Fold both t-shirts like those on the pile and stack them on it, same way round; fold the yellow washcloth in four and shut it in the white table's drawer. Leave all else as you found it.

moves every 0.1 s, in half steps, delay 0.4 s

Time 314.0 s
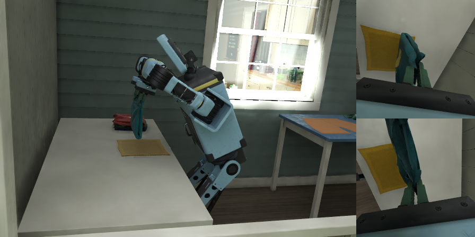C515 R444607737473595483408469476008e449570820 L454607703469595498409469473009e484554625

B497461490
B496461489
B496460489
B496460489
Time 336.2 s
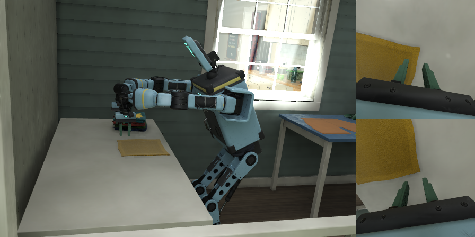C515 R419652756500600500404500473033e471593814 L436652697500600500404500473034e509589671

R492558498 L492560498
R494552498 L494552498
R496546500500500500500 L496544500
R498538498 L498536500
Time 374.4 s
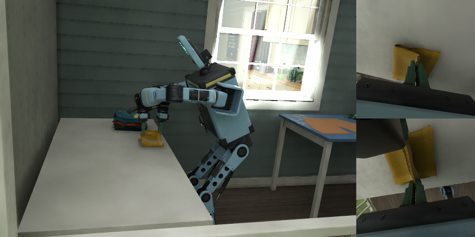C515 R482662759491599491477507597004e467614838 L457662754510599495477507597004e502586699

hold
hold
hold
hold
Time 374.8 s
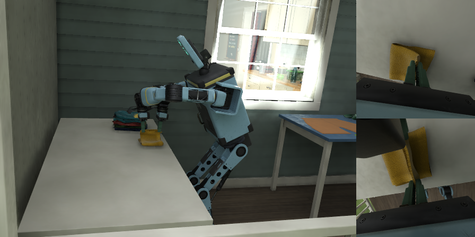C515 R481662762491599491477507597004e466614842 L457662756510599495477507597004e501586704

hold
R498504504490500499500 L498504504490500499500
R496510508482500497500 L498510508482500495500
R497512512478498495500 L497512510478500495500
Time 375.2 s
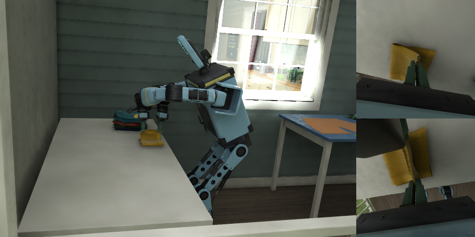C515 R481662762491599491477507597004e466614841 L457662756510599495477507597004e501586703

R497512510478498495500 L497512510478502495500
R498512508478498495500 L496512508476502495500
R496512508478498495500 L496512508476500495500
R497510510478498495500 L497510510478500497500
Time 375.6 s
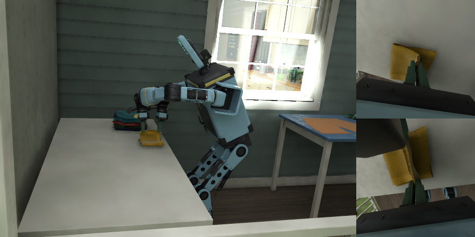C515 R481664763492598483476515596004e465616846 L457664757512598487478515596004e500587707

R497512510478500495500 L498512508478500497500
R496514508476500495500 L498512506478500495500
R498514506476498495500 L498514506478502495500
R498512506478498497500 L498514506478502495500e493510556
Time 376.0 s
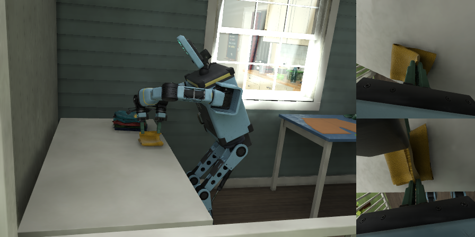C515 R480666765496594467476531592004e466622857 L456666759515594471479532592004e496588719

R498512506478498497500 L498512506478500495500
R498514504478500495500e517518543 L498512506478500495500
R498516504478500495500e517518543 L498514504478502495500
R498514504478498497500e520522541 L498514504478502495500
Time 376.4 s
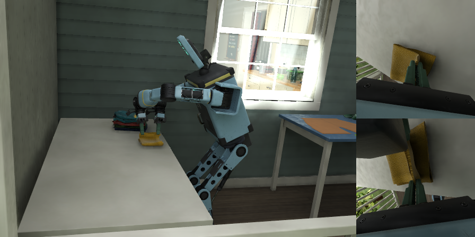C515 R480669767500587451476547585004e468628869 L455669761517588456481547586004e493591729

R498514506480498497500 L498514504478500495500
R498506504486500497500
R498502502494500498500
R500500498
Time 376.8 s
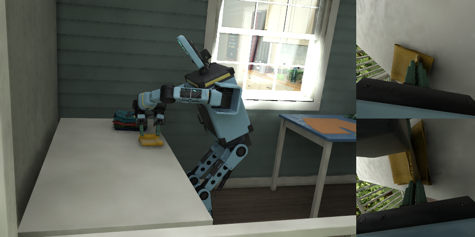C515 R479672768502578438477561576004e472632878 L455672762520579442483561578004e493595741

hold
L500500502498500500500
hold
R500500502500500500510 L500502502500500500510
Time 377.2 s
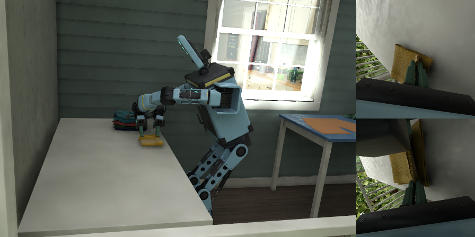C515 R479673769503573432477567571004e475636883 L455673762521574436484567573004e493599748

R500500502500500500505 L500502502500500500505
R498502504500500500504 L498500504500500500507e500512500
R498502506 L498500506e500516500
R497500512504500500504 L497500510502500500505
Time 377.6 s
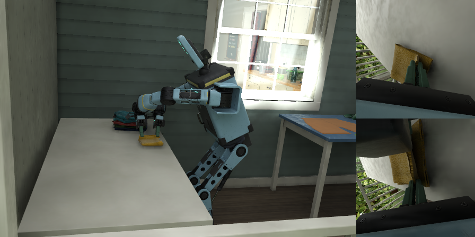C515 R479673768503573432477567571006e475636883 L455673763521574436484567572004e493599748

R495496522508500502500 L495498522508500502500
R492494529512500503506 L492496531512500503500
R492494533514502503500 L492494531514500505500
R498488530514502503503 L495488524516500505506
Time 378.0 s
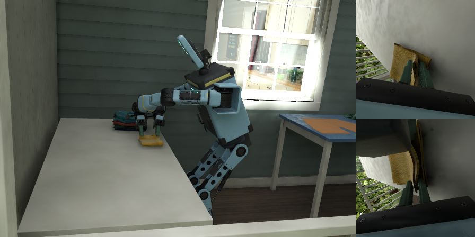C515 R479674770503574432477567571014e475636884 L455674764521574436484567573018e493601748

R506478528514504501500 L501478514518500505500
R512470527514504499503 L504470508522500507504
R512468527514504499500 L506468506522500507500
R510474535512506497503 L510476505520500507504
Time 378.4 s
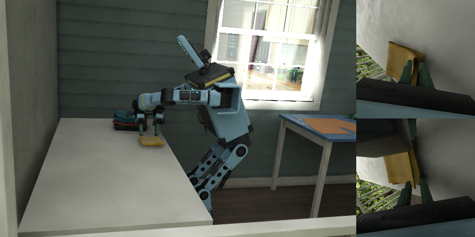C515 R477672776501579439477559577023e474632886 L453673770519580443482559579024e493601749

R509486548510508493500 L514490501514500505500
R505494556508510492503e511482545 L518500499510500503504
R503496558506510492500e513480551 L520502499508500504500
R503496558506512492503 L520502497510500503504
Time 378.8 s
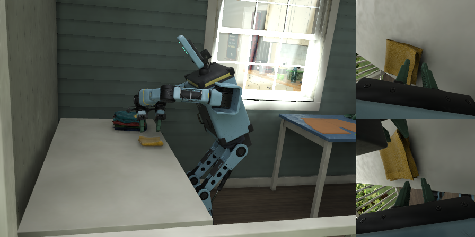C515 R479666782500585447479551583029e472628887 L454666772515589456480546587032e493594740

R503498558506512492500 L520504497510500503500
R503496558506510492503 L520504497510502503504
R503498558506510492500 L522504499508502504500
R503496558506510492504 L520504497508500504504
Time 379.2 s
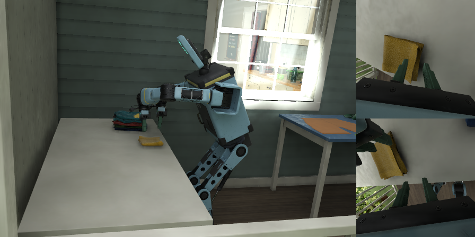C515 R481665794501588452489548587035e474624896 L458666771512593464479538590040e493591731

R505496558507510490500 L520504497510500503500
R503496558507510490503 L520504497510500503504
R503498558506512492500 L520502499510500503500
R503498546504510494500 L516502499
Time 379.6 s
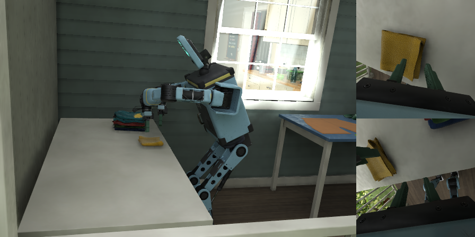C515 R481664807502589455499545589042e479621907 L463667771509595470479531593048e494591724

R501498522 L508500500502500502500
hold
hold
hold
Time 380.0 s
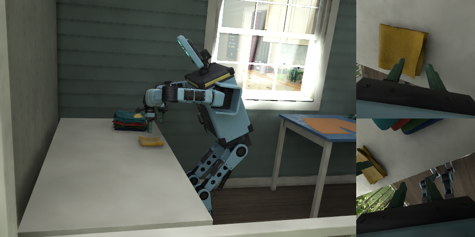C515 R482663819505591459510541591045e486616918 L467667770506597478478523595052e496591717

hold
L502512496502498500503
L502522494502498500506
L502526492502496502500
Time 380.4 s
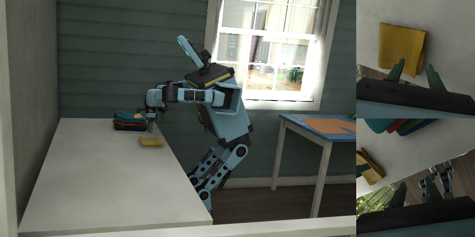C515 R482663820505591459511540591045e488615920 L467667770505597478478523595052e496591715

L500524492504496502504
L502524494504496502500
L502524496
L500522496502498502500
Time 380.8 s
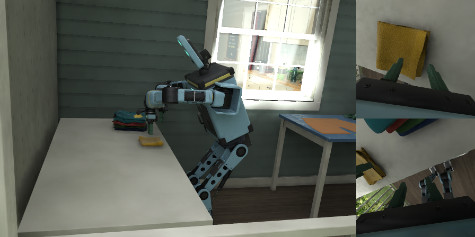C515 R482663820505591459511540591045e488615920 L468670769506598479477522595058e496592715

L500520496
L502520498500500500500
L500518500500500500494
L500510498498500500500
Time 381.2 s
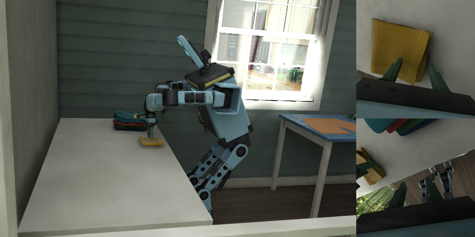C515 R482663820505591459511540591045e488615920 L468675768505598481474519595062e497595713

L502508494496500498492
R500502500 L502506492494500498500
L501506490494500498491
L503506488494500498500
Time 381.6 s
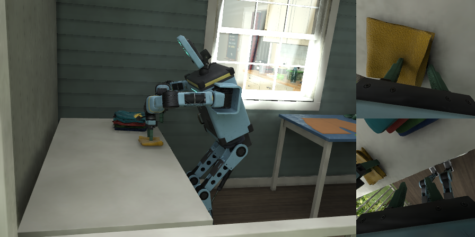C515 R482663820505591459511540591045e488615920 L468679768505598482474519595056e497598712

L503506490494500498494
L503506490492500496500
L502506492492500496494
L503506490492500498500
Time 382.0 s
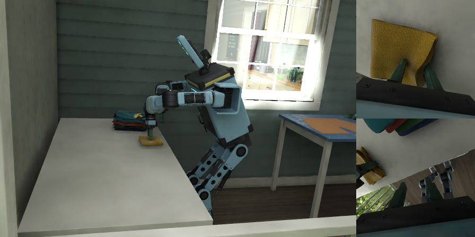C515 R482663821505591459511540591045e488615920 L468679767506597478474522594042e497598713

L503506490496500498493
L503506490
L502504492500500500493
L503504490
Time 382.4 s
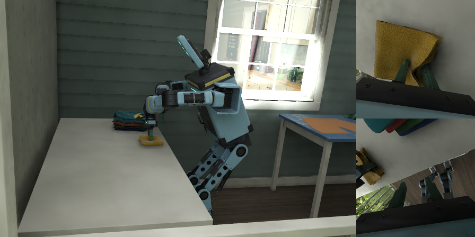C515 R482663821505591459511540591045e488615920 L468679765507596473474528593032e496597715

L503504490500500500492
L501504490
L504506492500500500495
L504506492
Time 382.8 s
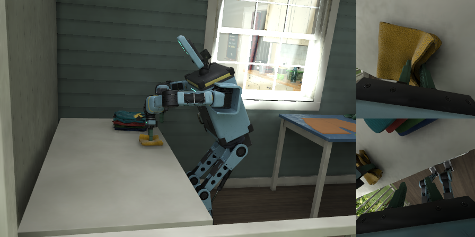C515 R482663820505591459511540591045e488615920 L469678764507596472474529592020e496597715

L504506492500500498494
L502504494500498498494
L502504494500498500495
L502496494502500500495
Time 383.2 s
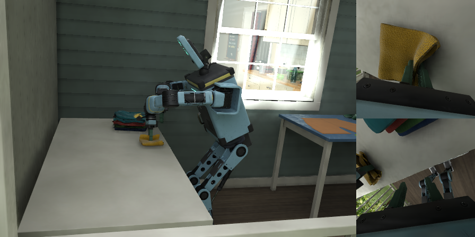C515 R482663821505591459511540591045e488615920 L469678763507596472474529592013e497597713

L502484494504500500495
L502478494506500502500e507480482
L502476494506500502500
L502474494506500502500
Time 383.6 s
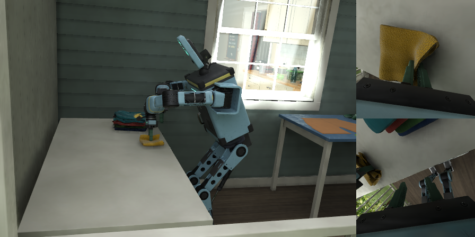C515 R482663821505591459511540591045e488615920 L469678762507596472474529592010e497597712

L502476494506500502500
L500484498
R500500500 L500494500
hold
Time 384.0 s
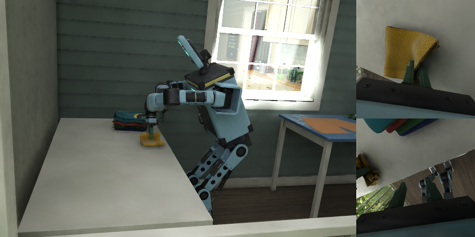C515 R482663820505591459511540591045e488615920 L470673760506597476474525593009e498593709

hold
L502492498502500500500
L504482496504498502500
L504470496506496502500
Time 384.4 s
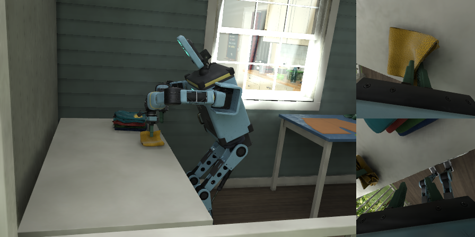C515 R482663820505591459511540591045e488615920 L470670760506597478474523594009e500592706

L504464496506496502500
L504456494508494504500
L508452492508494504500
L508446492510494503500e522468469
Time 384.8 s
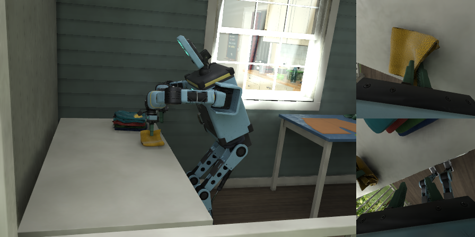C515 R482663820505591459511540591045e488615920 L470668759505598480473521594009e500591705

L508446492510494503500
L508448492510494503500
L508452492508494502500
L506454492508494502500
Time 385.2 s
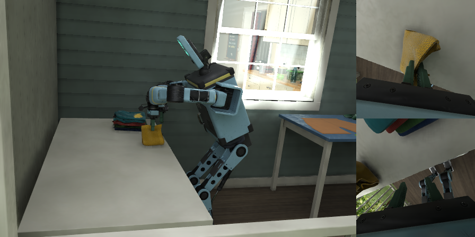C515 R482663820505591459511540591045e488615920 L471658758504599485469515594009e503586699

L504460494508494502500
L504468496506496502500
L504476496504496502500
hold
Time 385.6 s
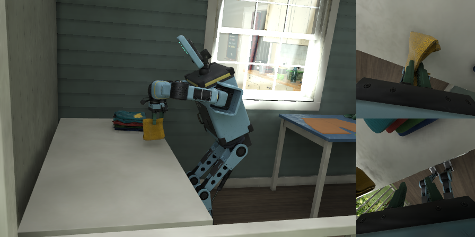C515 R482663820505591459511540591045e488615920 L473647756502600492465508593009e508581693

L500496500502498502500
hold
hold
hold
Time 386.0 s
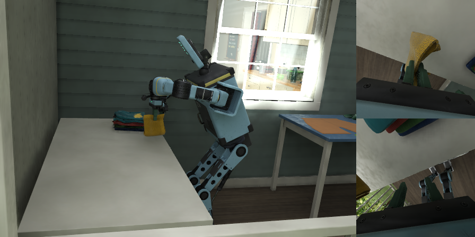C515 R482663820505591459511540591045e488615920 L474640755501600496462504592009e511578690

hold
hold
L500502498
hold
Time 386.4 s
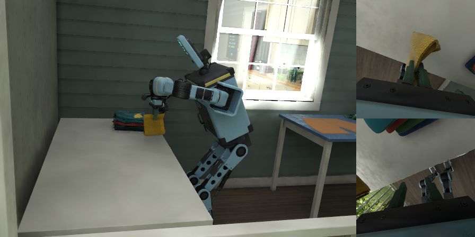C515 R482663820505591459511540591045e488615920 L474640755501600496462504592009e511578690

hold
hold
hold
hold
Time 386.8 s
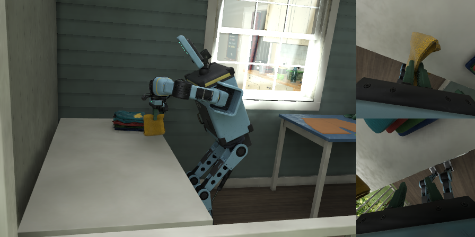C515 R482663820505591459511540591045e488615920 L474641755501600496462504592009e512578690

hold
hold
hold
hold
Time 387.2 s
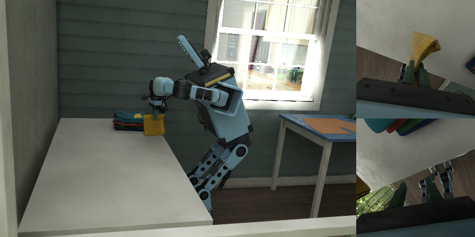C515 R482663820505591459511540591045e488615920 L474641755501600496462504592009e512578689

hold
hold
hold
hold
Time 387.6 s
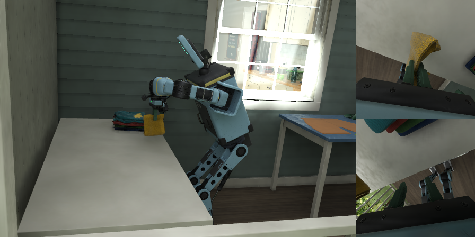C515 R482663820505591459511540591045e488615920 L474641755501600496462504592009e512578689

hold
hold
hold
hold
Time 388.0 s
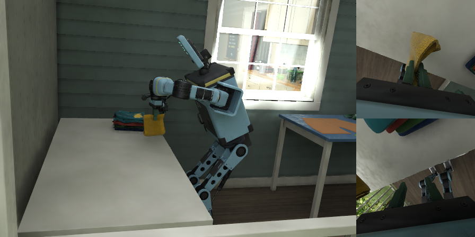C515 R482663820505591459511540591045e488615920 L474641755501600496462504592009e512578689

hold
B495497494
B485492484
B473486471
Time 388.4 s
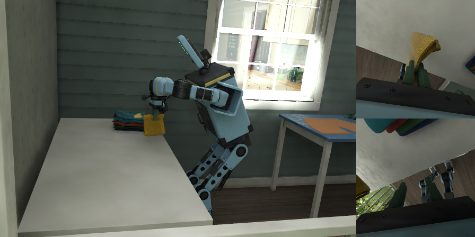C515 R482663820505591459511540591045e488615920 L474641755501600496462504592009e512578689

B463481460
B454477450
B448474444
B444472440
